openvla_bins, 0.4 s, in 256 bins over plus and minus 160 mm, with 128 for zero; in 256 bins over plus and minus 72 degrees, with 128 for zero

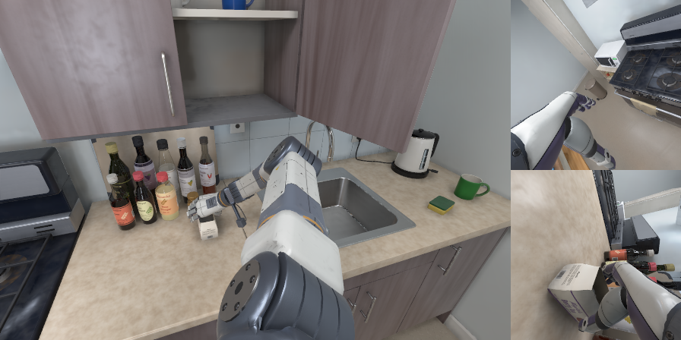R -189 177 948, -25 43 87, -93 13 -33, 86, tips 15 -3 125, 21 98 125, 4 99 125, -12 99 122, -28 99 105. L -569 155 -138, 0 87 50, 98 10 -17, 96, tips 15 12 123, 21 -106 124, 4 -106 125, -13 -107 122, -28 -104 102. Base. Head -78 30. Camera 684, 0 -87 -50

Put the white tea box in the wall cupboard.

128 129 128 128 128 128 218 128 133 128 128 125 128 128 124 128 128 124 128 128 126 128 128 128 128 128 128 128 255 128 128 128 128 128 128 128 128 128 128 128 128 128 128 128 128 128 128 128 128
